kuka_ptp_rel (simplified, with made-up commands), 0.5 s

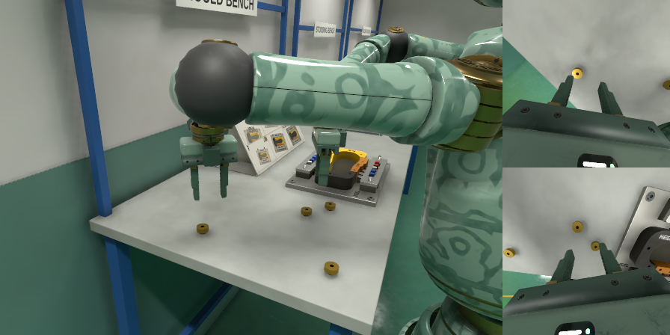R joints 114 -8 -105 94 -103 87 30, 379 105 99, -1 -1 -100, 69 -73 0, 47. L joints 114 63 -112 104 -115 93 -17, 492 349 90, 0 -1 -100, -47 -88 1, 47. Torso joints 252. Base. Camera -41 738 409, 67 -64 -37, -68 -73 3

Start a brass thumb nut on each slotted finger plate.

R: PTP_REL {A1 -3.85, A2 -5.50, A3 -3.44, A4 -8.41, A5 0.03, A6 -3.31, A7 -18.78}
L: PTP_REL {A1 -3.64, A2 1.39, A3 -0.26, A4 -1.73, A5 -0.85, A6 -3.93, A7 1.27}
